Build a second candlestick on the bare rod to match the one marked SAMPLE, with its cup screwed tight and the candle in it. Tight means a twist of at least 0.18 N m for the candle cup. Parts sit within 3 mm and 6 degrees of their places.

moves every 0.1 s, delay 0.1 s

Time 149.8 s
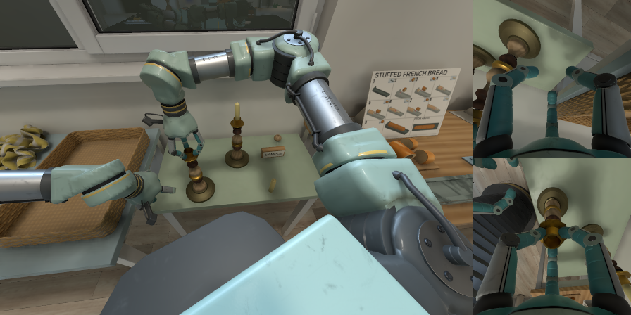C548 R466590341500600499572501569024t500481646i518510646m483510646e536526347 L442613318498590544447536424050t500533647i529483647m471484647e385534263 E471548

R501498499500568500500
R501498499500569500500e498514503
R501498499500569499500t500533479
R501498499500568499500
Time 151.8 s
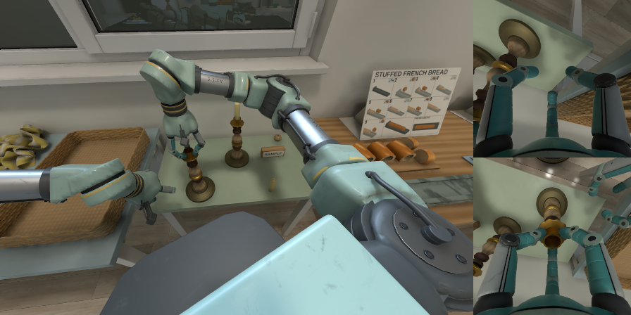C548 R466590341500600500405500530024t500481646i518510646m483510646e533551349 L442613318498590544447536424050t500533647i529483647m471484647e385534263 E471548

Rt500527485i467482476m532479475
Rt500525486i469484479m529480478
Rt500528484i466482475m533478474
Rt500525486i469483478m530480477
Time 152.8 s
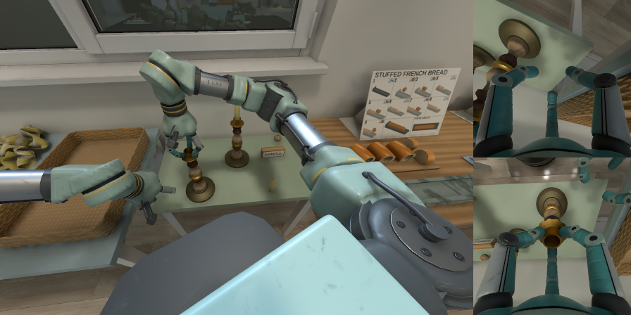C548 R466590341500600500410500545030t500477647i520511647m480512647e533552349 L442613318498590544447536423050t500533647i529483647m471484647e385534263 E471548

Rt500493500i505503500m494503500
Rt500495500
Rm497501500
hold
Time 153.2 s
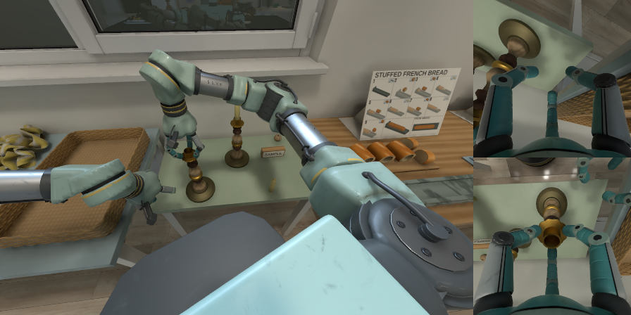C548 R466590341500600500410500545042t500471647i525514647m475514647e533552349 L442613318498590544447536424050t500533647i529483647m471484647e385534263 E471548

hold
R501498499
R501497499500493500500
R501497499500471500500
R501498499500448500500
R501498499500434500500
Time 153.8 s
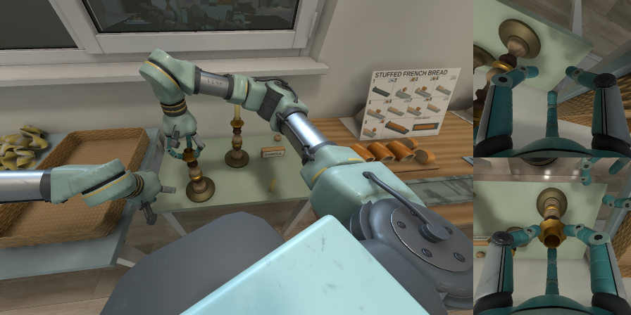C548 R466590341500600500403500525042t500471647i525514647m475514647e533549349 L442613318498590544447536424050t500533647i529483647m471484647e385534263 E471548

R501498499501431500500
R501498500501431501500
R501499499500431501500
R500499499500430500500e500486499
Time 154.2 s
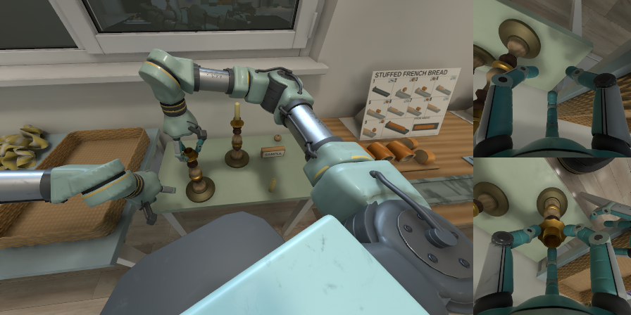C548 R466590341500600500418500443042t500471647i525514647m475514647e535542350 L442613318498590544447536424050t500533647i529483647m471484647e385534263 E471548

R500498499500430500500
R500498499500430500500
R501498499500430500500
R501499499501430500500
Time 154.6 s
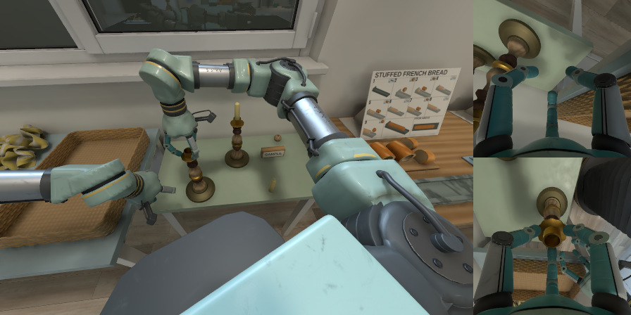C548 R466590341500600499493499400042t500471647i525514647m475514647e536537349 L442613318498590544447536424050t500533647i529483647m471484647e385534263 E471548

R501499499501430501500
R501499499500431501500
R501498499500431500500
R501498499500430500500e498491498
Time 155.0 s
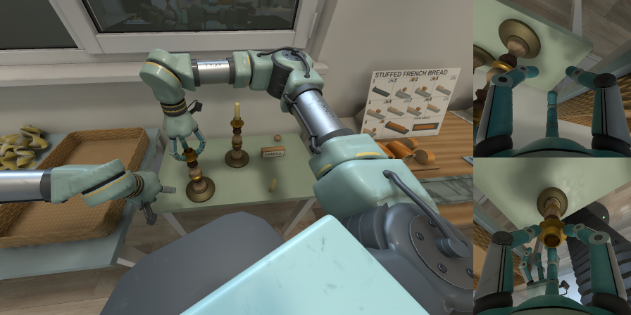C548 R466590341500600500572500431042t500471647i525514647m475514647e536531348 L442613318498590544447536424050t500533647i529483647m471484647e385534263 E471548

R500498499501430500500
R500499499500430500500
R501499499500430500500
R501499499500430500500
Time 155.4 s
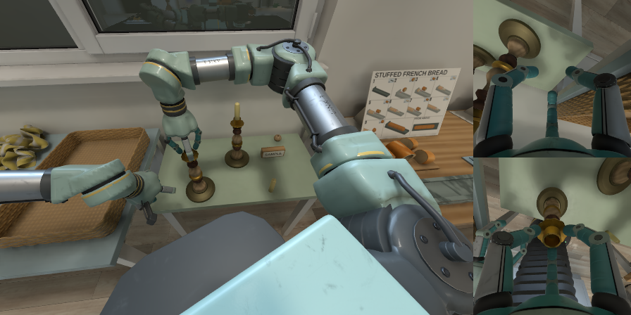C548 R466590341500600500599500512042t500471647i525514647m475514647e536528347 L442613318498590544447536424050t500533647i529483647m471484647e385534263 E471548

R501499499500430501500
R500499499500430501500
R501499499500433500500
R501499499500442500500
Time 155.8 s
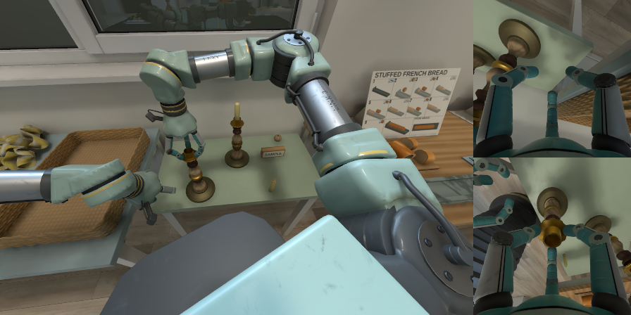C548 R466590341500600500554500584042t500471647i525514647m475514647e536524346 L442613318498590544447536424050t500533647i529483647m471484647e385534263 E471548

R501499499500456500500
R500500499500474501500
hold
R501499500
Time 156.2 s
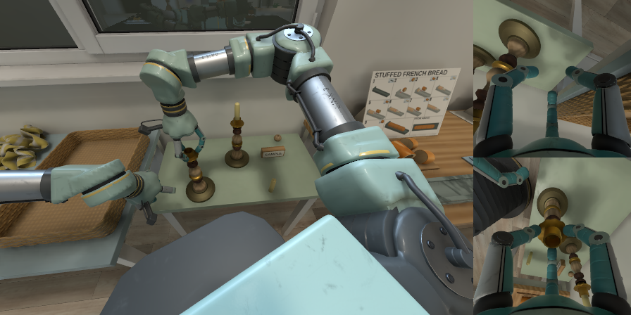C548 R466590341500600500506500600042t500471647i525514647m475514647e536523346 L442613318498590544447536424050t500533647i529483647m471484647e385534263 E471548

hold
hold
Rt500506500i495497500m505497500
hold
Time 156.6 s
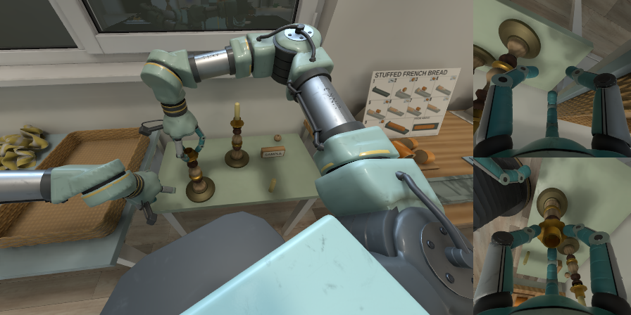C548 R466590341499600500506500600040t500472647i524514647m476514647e536523346 L442613318498590544447536424050t500533647i529483647m471484647e385534263 E471548

Rm505497500
Rt500506500i495497500m505497500
Rt500505500i495497500m505497500
Rt500501500m505497500
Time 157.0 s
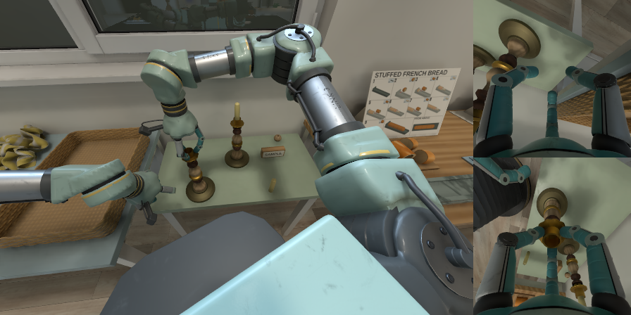C548 R466590341499600500506500600028t500478648i519511647m481511648e536523346 L442613318498590544447536424050t500533647i529483647m471484647e385534263 E471548

Rt500509496i489494495m511493495
Rt500522488i474485483m526485482
Rt500533479i463478468m538478467
Rt500534478i461478466m538478465
Ri462478467m538478467
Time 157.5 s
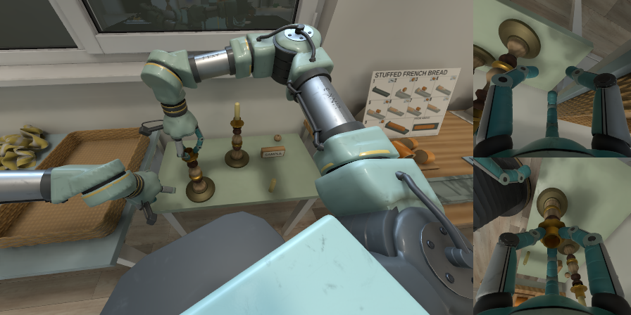C548 R466590341500600500506500600024t500480646i517510646m483510646e536523346 L442613318498590544447536424050t500533647i529483647m471484647e385534263 E471548

Rm537478467
Rt500532479
hold
R500498499500507500500
R500498499500528500500
R500498499500550500500
R501498499500563500500e498511503
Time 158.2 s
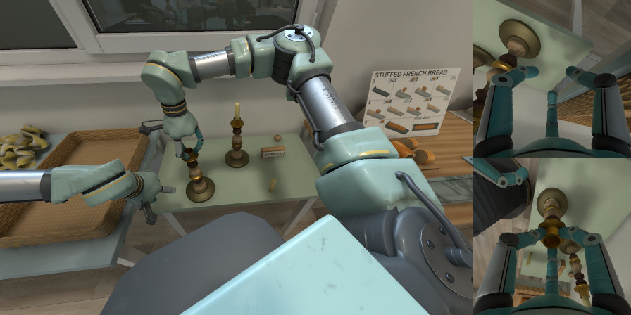C548 R466590341500600500526500597024t500480646i517510646m483510646e536524346 L442613318498590544447536424050t500533647i529483647m471484647e385534263 E471548

R501498499500567500500
R500498499500567500500
R500498499500567500500
R501498499500567500500
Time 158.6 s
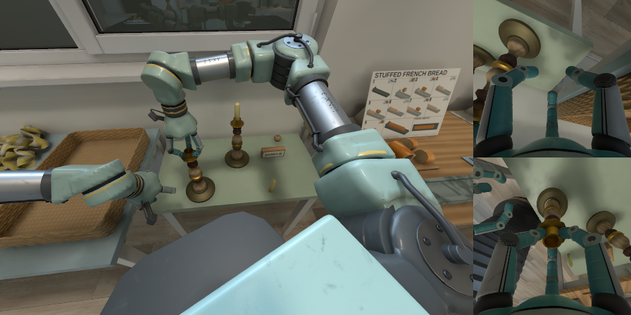C548 R466591341500600500589500546024t500480646i517510646m484510646e536528347 L442613318498590544447536424050t500533647i529483647m471484647e385534263 E471548

R501498499499568500500
R501498499499568500500
R501498499500568500500
R501498499500567500500
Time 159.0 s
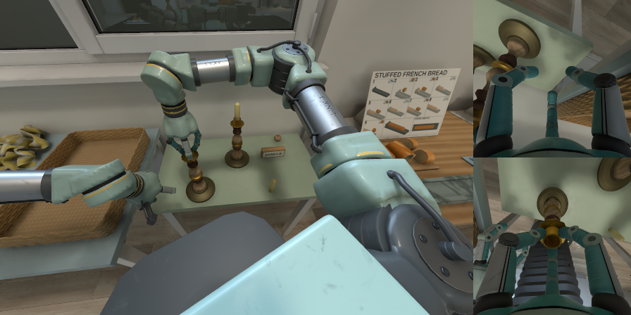C548 R466591341500600500593500463024t500480646i518510646m484510646e536531348 L442614318498590544447536423050t500533647i529483647m471484647e385534263 E471548

R501498499500567500500e496515502
R501499499499568500500
R501499499500568500500
R501499499500568500500
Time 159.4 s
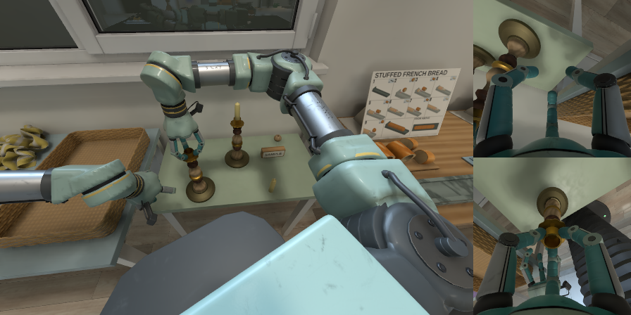C548 R466591341500600500534500406024t500480646i518510646m484510646e536536349 L442613318498590544447536424050t500533647i529483647m471484647e385534263 E471548

R501499499500565500500
R501499499499558500500t500532480i461479467m536476467
R501498499499552500500
R501498499500548500500
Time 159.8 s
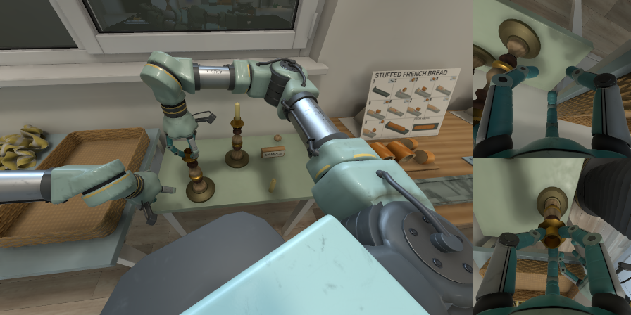C548 R466591341500600500458500409024t500480646i518509646m484511646e536541349 L442613318498590544447536424050t500533647i529483647m471484647e385534263 E471548

R501498499500547500500
R501498498500546500500
R502498498500545500500i458483467m533473468e496514500
R502498498500539500500i456485466m530471468
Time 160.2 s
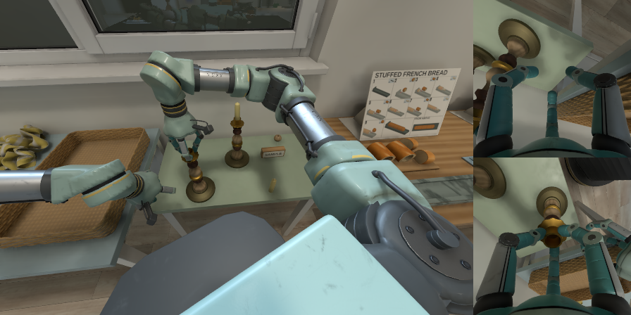C548 R466591341500600500415500448024t500481646i522505646m489514645e535545349 L442613318498590544447536423050t500533647i529483647m471484647e385534263 E471548

R501499499500530500500i454487466m528469470
R501499499500518500500
Ri453489466m526468470
hold
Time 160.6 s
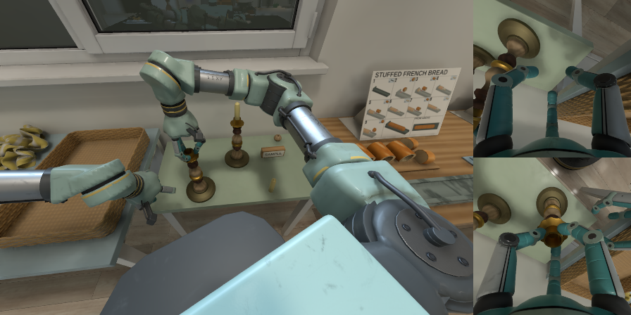C548 R466590340500600499402500478024t500481646i521507646m488513645e534547349 L442613318498590544447536424050t500533647i529483647m471484647e385534263 E471548

R500498500t501531480m529469468
hold
Rt501522489i466488479m523478481 Lt500495500i496503500m504502500
Rt500505498i491498497m505494497 Lt500496499i495503498m505503498
Rt500499500i501500500m499500500 Lt500499500i499501500m501501500
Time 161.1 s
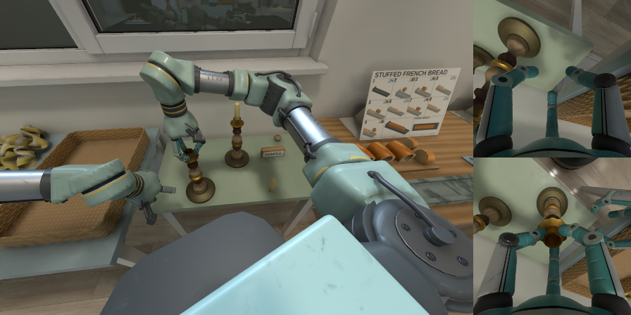C548 R466590340500600499402500479024t500480646i521507646m487513646e534547350 L442613318498590544447536424047t500531647i527484647m473484647e385534263 E471548

Rt500498500i501501500m498501500 Lt500498499i497502499m503502499
Rt500497500i502502500m497501500 Lt500493498i492505497m508505497
Rt500495500i502504500m494503500 Lt500501500i500500501m500499500
Rt500489499i506508499m488504500 Lt500496500i495503499m505503499
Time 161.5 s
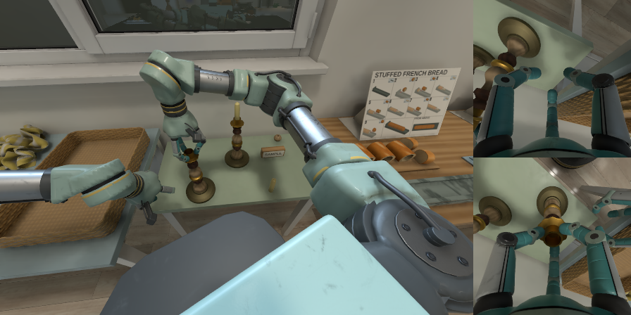C548 R466590341500600500402500479031t500477646i525508647m485514646e534547350 L442613318498590544447536423035t500526645i522488645m479488645e385534263 E471548

Rt500492500i505509499m489503500 Lt500502501i504498502m496498502
Ri502505499m492501500 Lt500500501i502499501
Ri500502501
Ri499500501
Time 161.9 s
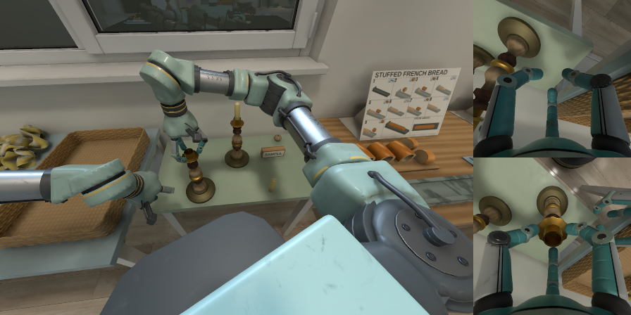C548 R466590341500600500402500479049t500468646i529516646m473517646e534547350 L442613318498590544447536424039t500528647i524486647m476487646e385534263 E471548

hold
Ri499500500 L503499499
L511499497499502498500
R502496499m499499500 L524499497499503497500
R504488496 L540500499499505496500
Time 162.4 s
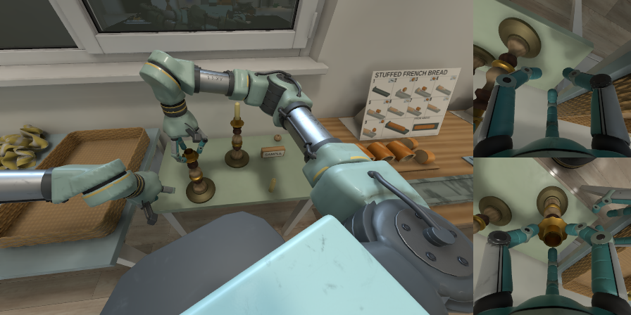C548 R466590341500600500402500479048t500468646i528516647m473517646e534547350 L444613317499590543446536424040t500528647i524486647m476486646e386535264 E471548

R508478495501501501500 L554501502499505496500
R513468497503501502500 L563501505498505495500
R518464503505501503500 L566501508498505495500
R520467512506501503500 L566501511499505495500
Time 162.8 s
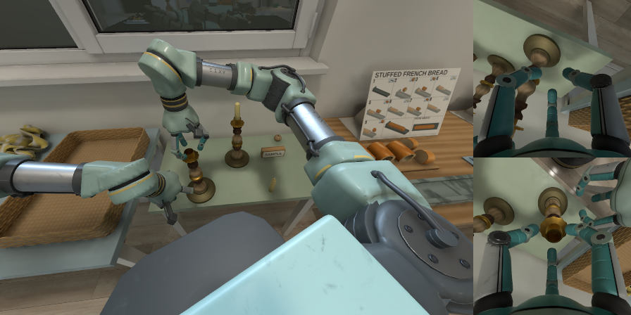C548 R469582340499600502402499480048t500468646i528516647m472516646e538540350 L463614319507591542444538427040t500528647i524486647m476486646e398537277 E471548

R521474523507501504500 L565501513499505495500
R524479535509502505500 L565500515499506495500
R527480544511502506500 L564499517499506494500e545517526
R529480548512503507500 L564499518499506494500
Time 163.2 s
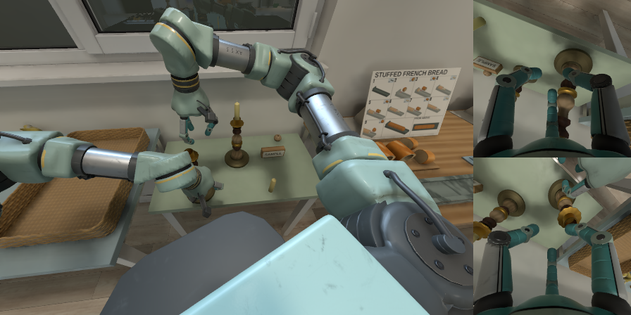C548 R477573350493599512402495482048t500468646i528516647m472516646e550535350 L487614324515591539441540430040t500528647i524486647m476486646e415541289 E471548

R529480547512503507500 L564500516499505494500
R525483541510502506500 L564501514500506495500
R520486533509502505500 L564502512500506495500
R513489522507501504500 L563503510500505495500e548519513
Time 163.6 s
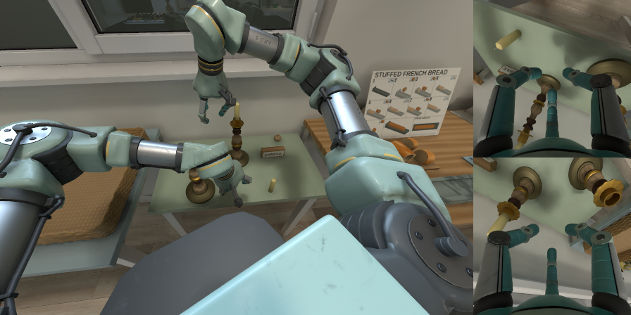C548 R487567367485596525402489484048t500468646i528516647m472516646e562534349 L511615330524590536439543433040t500528647i524486647m476486646e433546296 E471548

R508492513505501503500 L560505509500504495500
L553507507501504495500
L542508506501504495500
R499499499501500500500 L528509503501504496500
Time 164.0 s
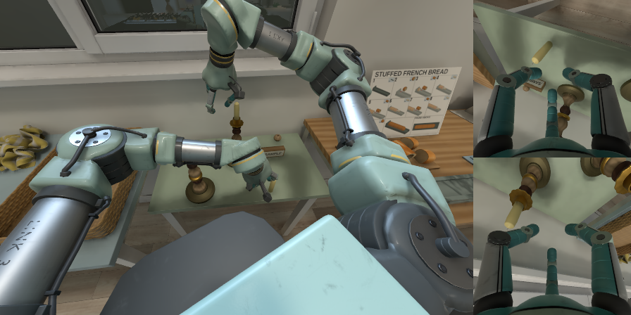C548 R489564372482594530402486484048t500468646i528516647m472516646e565534348 L532617334531589535438546437040t500528647i524486647m476486646e448552298 E471548

L515508502
L507505500500501498500
L502501500
hold
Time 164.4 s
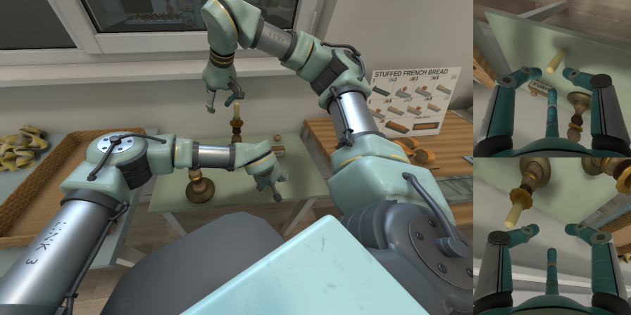C548 R489565372482593531402487484048t500468646i528516647m472516646e565534349 L538621335534588534438548438040t500528647i524486647m476486646e451555298 E471548

hold
R500498498
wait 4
R499498498
hold
hold
hold
L500504499
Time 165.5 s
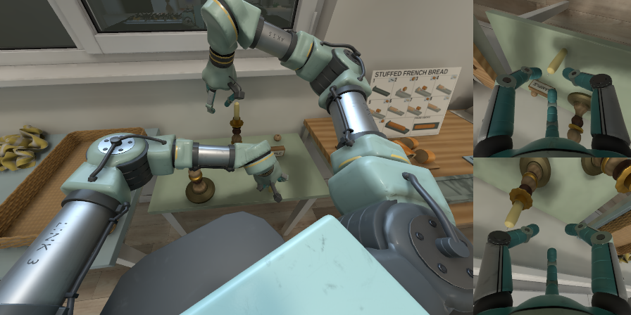C548 R489564372482593531402487484048t500468646i528516647m472516646e565534349 L538620335535588534438548438040t500528647i524486647m476486646e451555298 E471548

L501511500
L503519501
L504523503501500501500
L504523503
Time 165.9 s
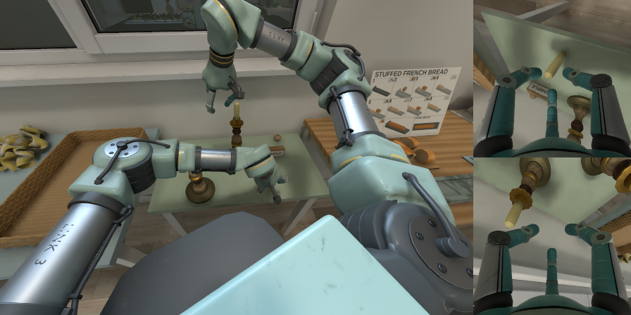C548 R489564372482593531402487484048t500468646i528516647m472516646e565534349 L539627336534588534438548438040t500528647i524486647m476486646e453559298 E471548

L503520503e506520497
L502515501e503517497
L501510500
L501505499
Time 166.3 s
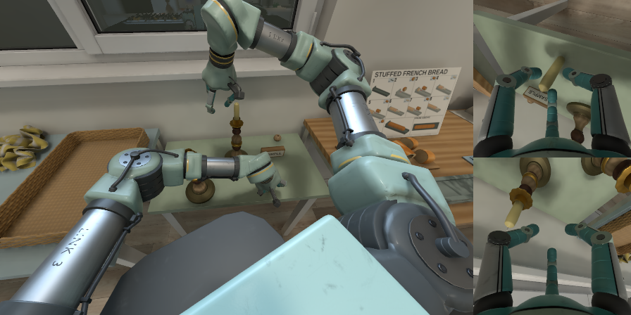C548 R489565372482593531402487484048t500468646i528516647m472516646e565534349 L540634337534588534437548439040t500528647i524486647m476486646e455565297 E471548

hold
L500499499
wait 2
Li496502501m504502501
hold
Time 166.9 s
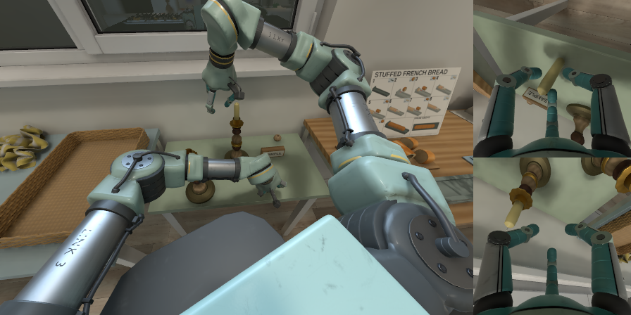C548 R489565372482593531402487484048t500468646i528516647m472516646e565534349 L541634337534588534437548439039t500528647i524486647m476486647e455565297 E471548

Lm504502501
Li495503500m505502501
Li494503499m505503500
Li494504499m506503499
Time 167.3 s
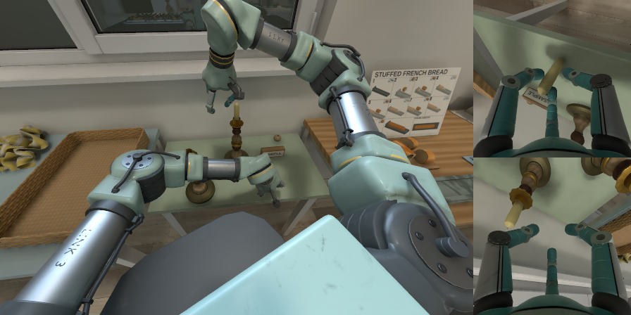C548 R489565372482593531402487484048t500468646i528516647m472516646e565534349 L540634337534588534437548439031t500528647i518490648m481489648e455565297 E471548

Li495503499m506503499
Li494503499m507504498
Li493503498m508504497
Li492503498m509504497
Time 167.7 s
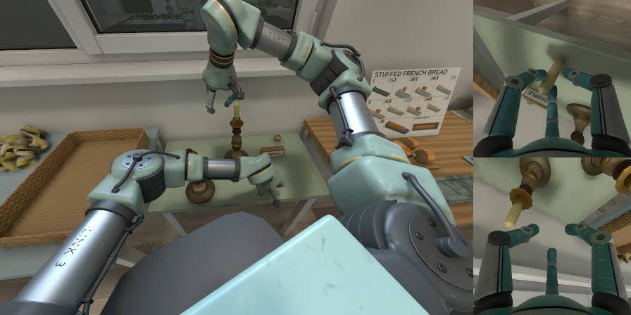C548 R489565372482593531402487484048t500468646i528516647m472516646e565534349 L541634337534588534437548439027t500528647i516492648m483492648e455565297 E471548

Li490502497m510503496
Li489501496m511502496
Li488500496m512501496
L499498499
L498490499500499500500
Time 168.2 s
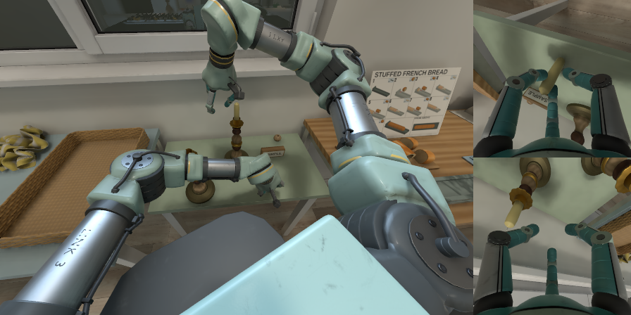C548 R489565372482593531402487484048t500468646i528516647m472516646e565534349 L541634337534588534437548439027t500528647i516492648m484492648e455565297 E471548

L496480499500498500500
R499498498 L489466498499495500500
L479456498499493500500
L467451498499491500500
